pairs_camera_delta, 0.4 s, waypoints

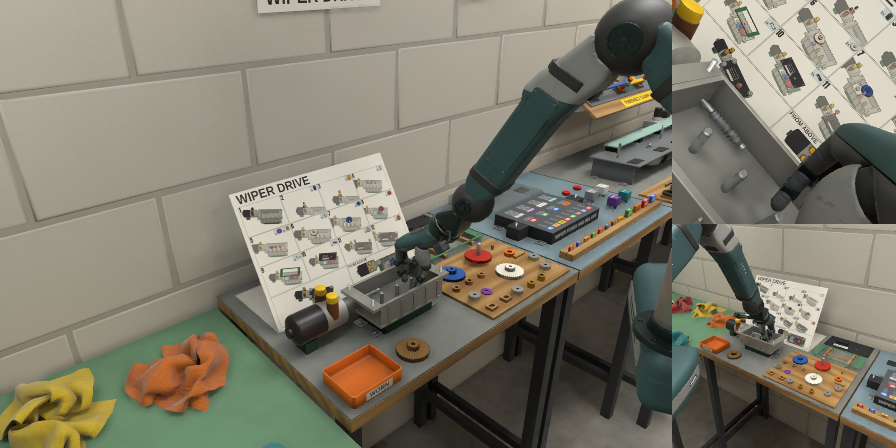R 160 117 1057, 2 89 45, -74 -29 61, 7, tips 15 31 124, 16 62 126, 7 43 71. Base. Camera 1472, -4 -91 -41

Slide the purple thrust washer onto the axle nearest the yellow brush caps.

position x=+18 y=-42 z=-14 rotation rx=-0.3 ry=+1.7 rz=+1.1 grip=+12 thumb thumb_x=+0 thumb_y=-9 thumb_z=+0 index index_x=+0 index_y=+9 index_z=+0 middle middle_x=+0 middle_y=+0 middle_z=+2 | base forward=+0 left=+0 turn_left=+0.0
